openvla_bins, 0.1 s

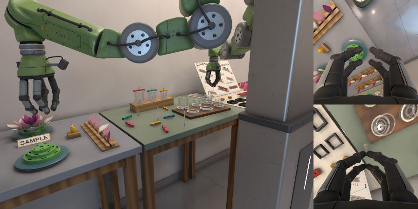R 381 -137 1301, 3 97 26, -100 5 -7, 0, tips 18 -6 147, 18 10 147, -18 7 146, -18 -7 146. L -330 10 560, 4 97 25, -5 25 -97, 16, tips 18 16 146, 18 -16 146, -18 -16 146, -18 16 146. Base. Camera 1149, -4 -97 -26

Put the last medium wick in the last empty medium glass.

121 119 117 128 122 126 0 128 128 128 128 128 128 128 128 128 128 128 128 128 128 128 128 128 128 32 128 128 128 128 128 128 128 128 128 128 128 128 128 128 128
